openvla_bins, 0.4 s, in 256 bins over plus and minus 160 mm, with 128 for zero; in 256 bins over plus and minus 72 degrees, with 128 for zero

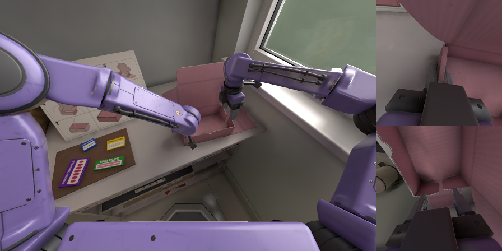R 182 -62 564, 14 59 80, -26 -76 60, 63. L -38 6 598, -16 10 98, 96 -21 17, 14. Base. Head 0 52. Camera 497, 0 -62 -78

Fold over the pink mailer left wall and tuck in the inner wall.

125 134 127 129 150 162 172 110 118 136 128 134 135 30 128 128 128 128 128
